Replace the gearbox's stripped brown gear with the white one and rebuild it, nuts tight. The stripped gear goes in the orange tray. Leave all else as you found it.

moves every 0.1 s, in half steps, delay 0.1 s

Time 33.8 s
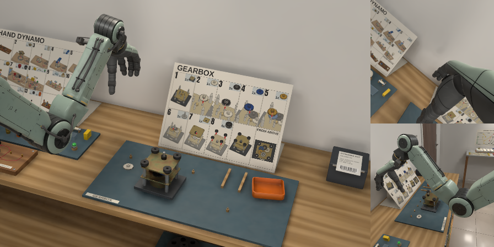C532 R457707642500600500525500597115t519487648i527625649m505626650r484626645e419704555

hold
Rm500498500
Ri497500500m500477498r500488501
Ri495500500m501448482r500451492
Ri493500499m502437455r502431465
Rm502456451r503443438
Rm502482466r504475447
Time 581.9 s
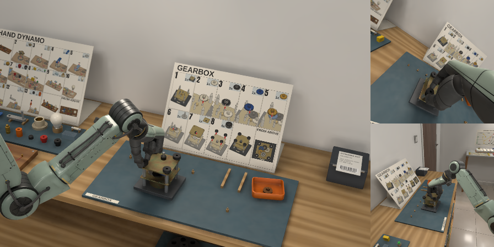C532 R482742580501600501546499589008t520538648i521578649m508554576r486552568e405724513

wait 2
R498500499500530500500
R498500499500560500500
R498500499500570500500
R498500499500570500500
R500500500498570499500
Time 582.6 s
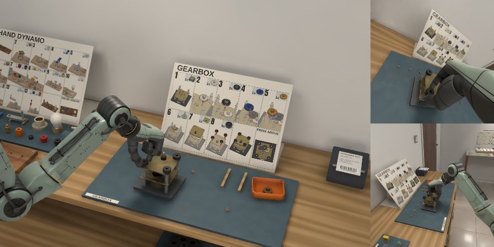C532 R482742580501600501575499566008t520539648i521578649m508554576r486552568e400725512

R500500500498570499500
R500500500498570499500
R500500500498570499500
R500500500498570499500
R500500500500570500500t501510497i501491498
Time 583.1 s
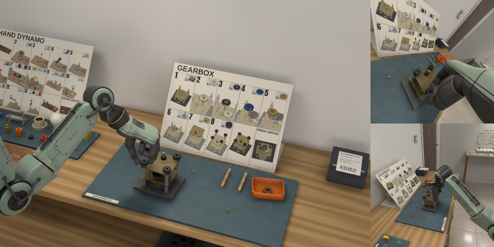C532 R481742580501600500600499505008t521538648i521578649m508554576r486552568e399725518

R500500500500570500500t500503499i500497499
R500500500498560499500t500499500i500501500
R500500500497508501500
R500498500499454502500i500501500
R501498498502432501500t500499500i500501500
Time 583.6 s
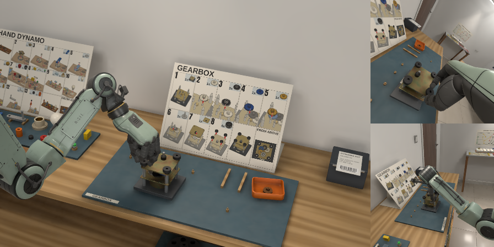C532 R481742581502600499591498459011t521536649i521579649m508554576r486552568e404722527

R501498498502426501500i500501500
R501500498500426500500i500501500
R500500500501426498500
R500500500503428499500t499496500m500499505r500498505
R500498500503430499500i499501500m500498508r500497507
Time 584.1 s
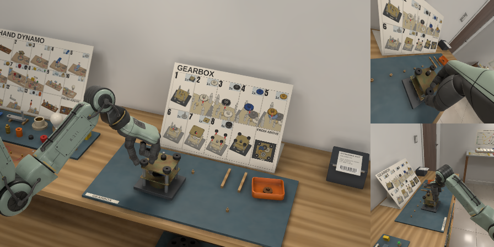C532 R481742580501600499597499525013t521536649i521581650m508554576r486552568e398725515

R500498500503430499500i499500500m500499508r500498507
R503500499503430499500m500500503r500499504
R503500499502430501500m500500503r500500503
R502498501502428501500m500500503r500500503
R502498501502428501500r500500503
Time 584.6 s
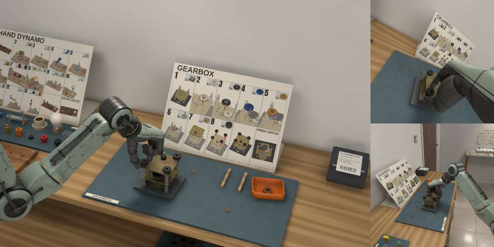C532 R482742580501600501560499580016t520532649i520581650m508552585r487549576e402725512

R503498499502428501500t499501500i500501500m500500504r500500503
R502498501502426501500t499504500i500497500
R502500501502426501500
R502500501499428502500t500504500
R500498500499432502500i500499500
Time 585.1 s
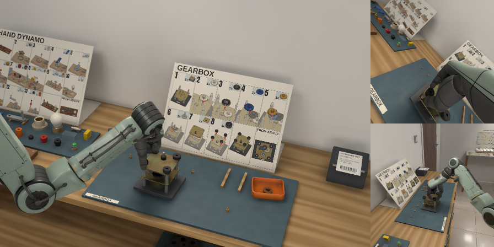C532 R482742580500600502501498600013t519534649i520580650m508552590r487549580e417720516

R500498500500478500500t500502499i500497499m500500499r500500499
R500498500500538500500t501508498i501492498m500500497r500500496
R497498498500566500500t501513496i502487496m500499496
R497498498500572500500i502487497m500500496r500500496
R498498499500574500500t503512497i502486497m500500496r500500497
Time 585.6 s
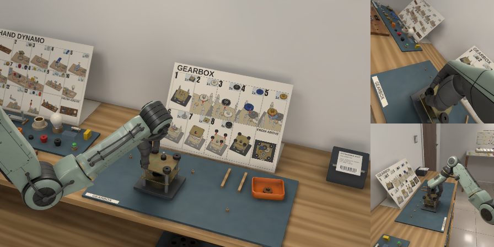C532 R482742580500600501493499600008t519538648i521578649m508552587r487549577e418720517

R498498499500574500500m500500496r500500497
R498498499501574498500m500500496r500500497
R497500501501574498500m500500496r500501497
R497500501500572500500
R497498501498570499500i502487496m500500496r500501497
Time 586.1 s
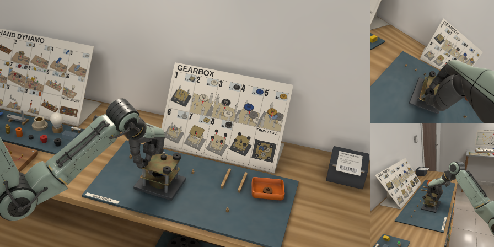C532 R482742580500600502559499581007t520538648i521578650m509552580r487549572e403725512

R497498501498570499500
R497500501499570497500
R498498499499570497500m500502499r500501498
R499498502498572499500
R499500502500574500500
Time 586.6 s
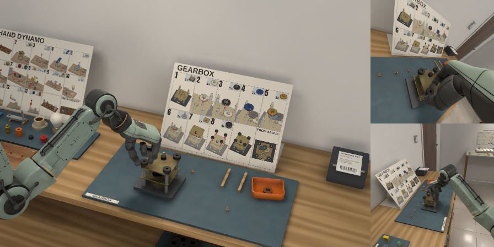C532 R482742580501600501596499527008t520538648i521578650m509553576r486550568e398725515

R499498502500572500500i502488497r500501500
R499498502498572499500t501506499i501494499
R500498500497572501500t501500500i499500500r500499500
R500498500497554501500t500499500i499501500r500499500
Ri500501500
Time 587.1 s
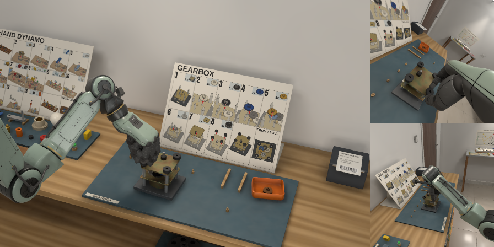C532 R481742581501600500591499458010t520537649i521578650m509554576r486551568e404722527

R500498500500504500500t500500499
Rt500499500i500501500
hold
R502502501500480500500
R502502501500450500500t500498500m500499503r500499503
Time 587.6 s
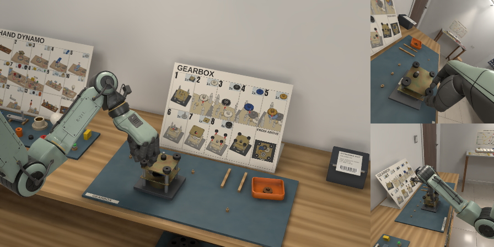C532 R481742581501600499586498449013t520535648i520580650m509554576r486551568e405721530

R499500497500432500500t500497500m500499507r500499506
R499498497500428500500m500498508r500499506
R499500497502426501500m499499506r500499507
R500500500503426499500i500501500m499500506r500499506
R500500500503428499500m500500503
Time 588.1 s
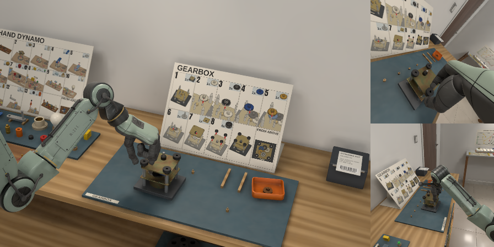C532 R481742580501600499600499506015t519532649i520580650m508552584r487549575e400725518

R501500498501430498500m500500503r500500502
R501500498501432498500m500501502r500500501
R501500498502432501500
R501500498502430501500
R502500501502428501500
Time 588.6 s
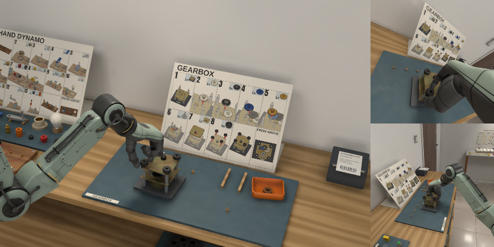C532 R482742580501600500574499567016t520532648i520581650m508552589r487548579e400725512

R502500501502428501500
R503500499502428501500
R501500498499428502500t500503500i500497500
R501498498499428502500t500504500i500495500
R502498501501428503500t500504500
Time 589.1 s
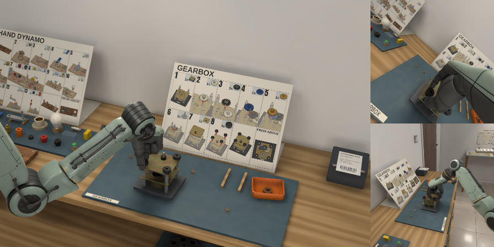C532 R482742580501600501514498599015t520532649i521581650m508553589r487548579e412722515

R502500501501428503500t500500499i500499500
R500500500499456502500t500504499i501495498m500500499r500500499
R500498500500514500500t501509498i502489497m500500496r500500496
R498498499500558500500t501513497i502486496
R497498498500572500500m500500496r500500496
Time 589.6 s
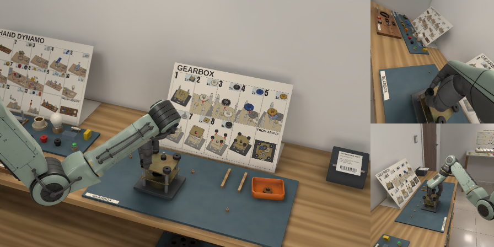C532 R482742581499600502474498597009t520536648i521577650m508553588r487548578e423718518

R497500498500574500500t502513496i502486496m500500496r500500497
R498500499500574500500m500500496r500500497
R498498499500574500500t504512497m500500496r500501497
R498498499499574497500m500500496r500501497
R498498499499572497500
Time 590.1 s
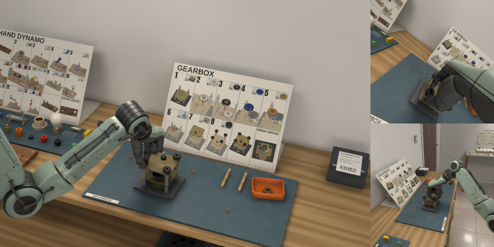C532 R482742581499600502542499591008t518538648i521577650m508553581r487549572e406724513

R498498499498570499500m500500497r500501497
R498498499500570500500
R497498501501570498500m500501498r500501498
R497498501499570497500
R499498502498570499500
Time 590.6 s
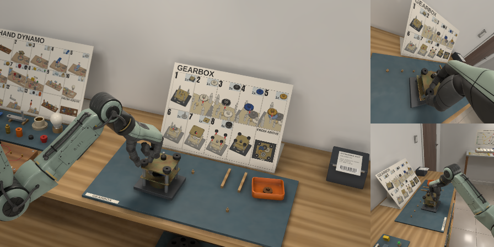C532 R482742580501600502590499544008t519537648i521577650m508553577r487550568e398726513

R499498502497572501500
R499498502497572501500
R500498500498572499500t502508498i501491498r500501500
R500498500498572499500t500502500i500498500r500501500
R499498502500554500500t499500500i500501500r500499500
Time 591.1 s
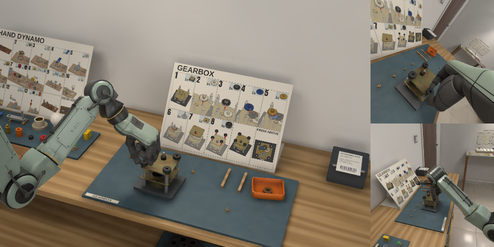C532 R482742581501600500597499476009t519537648i521577650m508554576r487551568e402723523

R500500500499498502500t500500499r500499500
R501500498499448502500t501499500i500501500
R499498497500430500500i500501500
R499498497500426500500t500499500
R501500498500426500500
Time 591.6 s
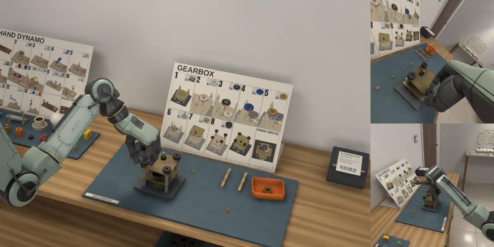C532 R482742581501600499599499486012t519535648i521579650m508554576r487551568e401724522

R500502500503426499500
R500502500503428499500t500499500m500499502r500500502
R501500498503430499500t500498500i499501500m500499507r500499506
R501498498503430499500
R500498500502430501500m500500502r500499504
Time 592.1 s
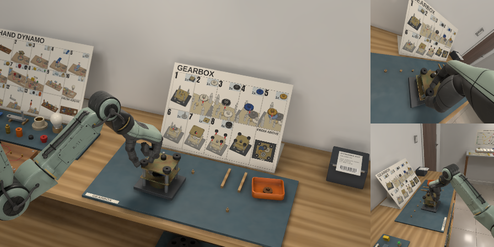C532 R482742580501600500585499552014t519533648i521580650m508553579r487550570e399725513

R502500501502428501500m500500502r500499502
R502500501502428501500m500500503r500499503
R501500498502428501500t500499500m500500506r500500504
R501498498500428500500t500500501i500499500m500500506r500500505
R502498501500428500500t500503501i500495500r500500503
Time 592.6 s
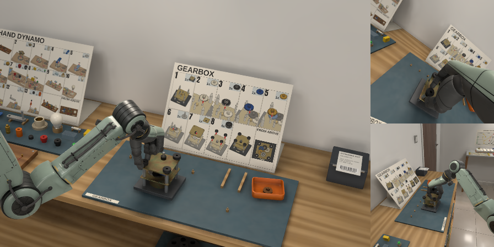C532 R482743580500600501533499594015t519532648i520581650m508552585r487548577e408723513

R502500501502426501500
R502500501501426503500t500501500i500499500
R500498500499438502500t501504499i501496499m500500499r500500499
R501498498500490500500t501509497i501491497m500500496r500500497
R498500499500546500500t501514496i502486496r500500496
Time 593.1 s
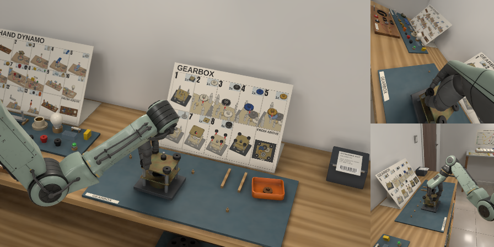C532 R482742581500600502467498594011t519535649i520579650m508552589r487549579e424717519

R497498498500570500500i502486496m500500496
R498498499500574500500i502486496m500500496r500500497
R498498499500572500500t503512497m500500496r500500497
R498498499500572500500m500500496r500500497
R498498499501574498500m500500496r500501497
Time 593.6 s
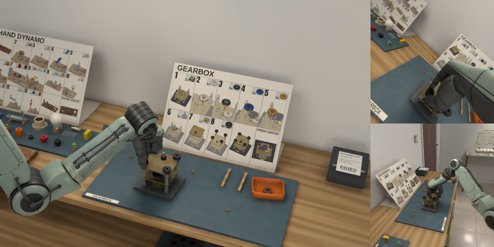C532 R482742581500600501523499597008t518538648i521577650m508553582r487549574e411723514

R498498499501574498500
R498498499501572498500m500500497r500501497
R498498499498570499500
R500498500498570499500m500501498r500501497
R499498502499570497500
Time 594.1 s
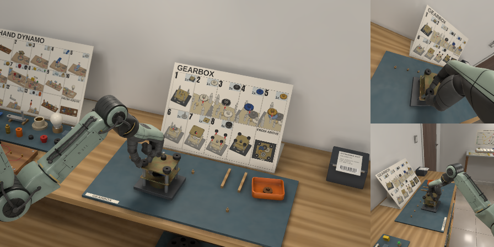C532 R482742580500600501580499560008t519538648i521577650m509553577r487550569e399725512

R497498501499570497500
R500498500500572500500
R500498500500572500500
R499498502498572499500t502511497i502488497r500501500
R499498502497572501500t501505499i501495499
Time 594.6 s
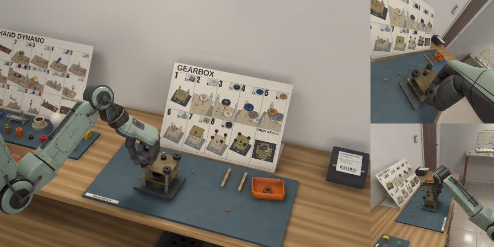C532 R482743581501600501600499496008t520537648i521577650m509554576r487551568e400724519

R500498500499570502500t499500500i500501500r500499500
R502498501500546500500t500499500r500499500
R500498500498518499500i499501500
Rt501500500
Rt501499500i500502500
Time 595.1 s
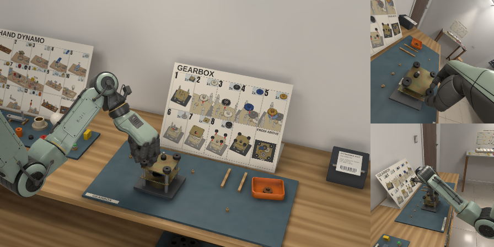C532 R482742581502600499586498449012t519535649i521578650m509554576r487550568e405721530

R502500501499496502500
R502502501499474502500
R500502500502446501500i500499500
R498500499502430501500
R498498496501426498500t500498500i499500500m500499505r500499504
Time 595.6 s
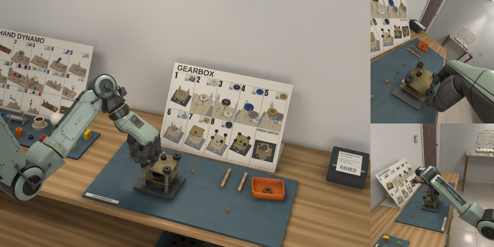C532 R482743581501600499595499468013t520534649i521580650m509554576r487550568e403722526

R499498497503428499500i500501500m500499507r500499506
R500500500502428501500m500500503r500499506
R502500501501428498500t500499500m500500503r500499504
R501500498503430499500r500499504
R499500497502430501500t500499500m499501504r500500504
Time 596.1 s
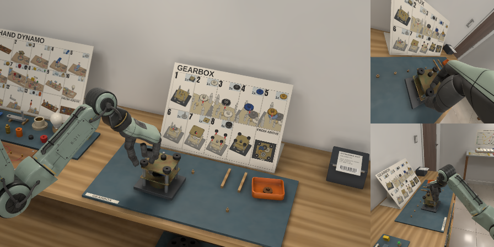C532 R482742581501600500593499536015t519532649i520580650m509553582r487549574e398725514

R501500498502430501500m499501504r500500503
R503500499502430501500r500500502
R503500499502430501500i499500500m500500503
R500500500502428501500r500500501
R500500500502428501500m500499503
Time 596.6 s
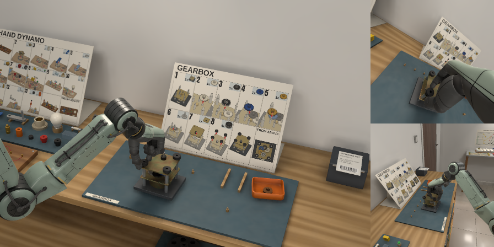C532 R482742580501600501550499586016t519532649i520581650m508553587r487548579e404724513

R501500498502428501500t500504500i500497500
R503500499502428501500t500505500i501495500
R502500501499428502500
R500500500499428502500t500501500i500498500
R500498500499466502500t501505498i501493498m500500498r500500498
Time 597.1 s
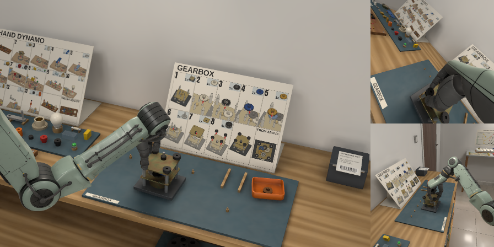C532 R482743581500600502483498599010t520536649i521579650m508552590r487548579e420719517

R500498500499526502500t501510497i502488496m500499496r500500496
R497498498500562500500t501512496i502486495
R497498498501572498500t501513497i502486496m500500496r500500496
R497498498500574500500m500500496r500500497
R498498499500574500500t503512497m500500496r500500497
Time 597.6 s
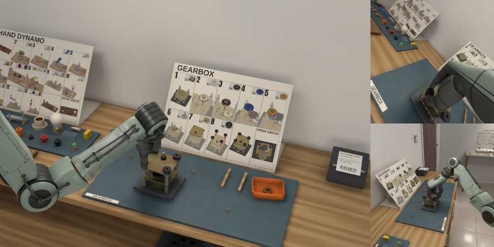C532 R482743581500600502504499600007t518537648i521577649m508552585r487548575e415721516

R498498499501574498500m500500496r500501497
R498498499499574497500
R497498501498572499500m500500496r500501497
R497498501500570500500
R497498501501570498500m500501497r500501498
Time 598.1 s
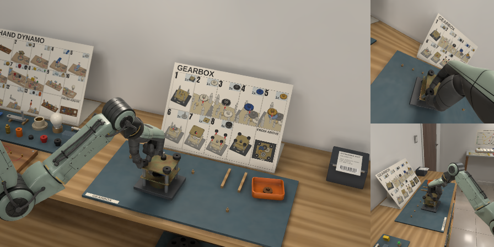C532 R482743580500600501567499574007t519538648i521577650m508552579r487550570e401725512

R497498501499570497500
R497498501498570499500m500502499r500502498
R499498502498572499500
R499498502498574499500
R499498502498574499500
